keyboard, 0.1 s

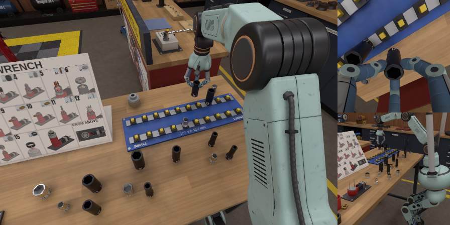R 125 459 575, 1 100 1, -71 -1 70, 25, tips 0 -21 145, 19 9 145, -16 11 145. Base. Camera 565, 0 75 66, 100 0 0

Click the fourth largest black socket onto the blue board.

> d5 r2 s13 e2 x15
